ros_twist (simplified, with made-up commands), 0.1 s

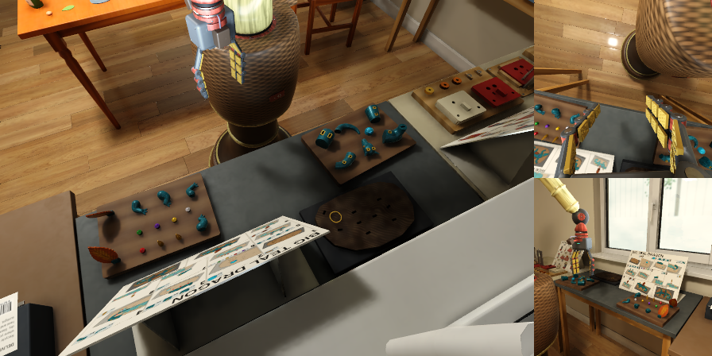R 257 -221 205, -2 -2 -100, -8 100 -1, 91. Camera 806 -441 694, -43 27 -86, 56 83 -2

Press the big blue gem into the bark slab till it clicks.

twist: {linear: {x: 0.151, y: 0.225, z: -0.061}, angular: {x: -0.02, y: 0.01, z: 0.22}}
gripper: {position: 0.051}
